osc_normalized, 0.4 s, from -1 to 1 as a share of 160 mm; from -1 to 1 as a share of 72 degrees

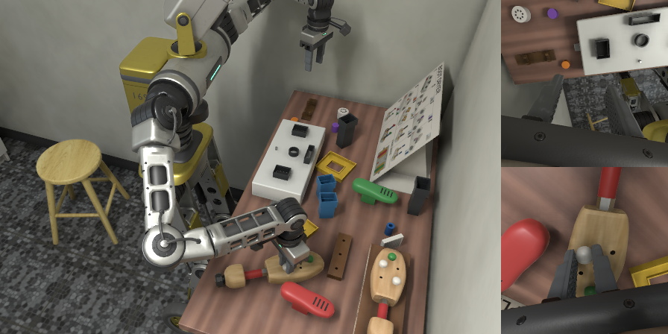R 389 -292 66, 1 1 -100, -74 67 0, 19. L 332 292 313, 0 0 -100, -41 -91 0, 50. Base. Camera 479 -916 1037, -20 68 -70, 96 28 -1

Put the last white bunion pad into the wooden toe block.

[0.003, 0.001, -0.113, 0.000, 0.000, 0.000, 1.00, 0.000, 0.000, 0.000, 0.000, 0.000, 0.000, 0.08, 0.000, 0.000, 0.000]
